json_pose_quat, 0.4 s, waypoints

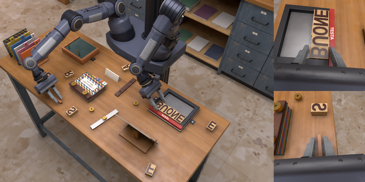R 682 -37 24, -2 68 -74, 100 3 0, 21. L 378 395 44, 0 67 -74, 100 0 0, 55. Base. Camera 1085 835 1143, -49 -41 -77, -64 77 0
{"right": {"position": [0.682, -0.037, 0.024], "rotation": [0.259, -0.647, -0.671, -0.253], "gripper": 0.021}, "left": {"position": [0.378, 0.395, 0.044], "rotation": [0.254, -0.661, -0.658, -0.257], "gripper": 0.055}, "base": [0.000, 0.000, 0.000]}

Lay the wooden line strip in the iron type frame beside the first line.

{"right": {"position": [0.682, -0.037, 0.029], "gripper": 0.000}, "left": {"position": [0.378, 0.395, 0.045], "rotation": [0.254, -0.660, -0.658, -0.257]}}
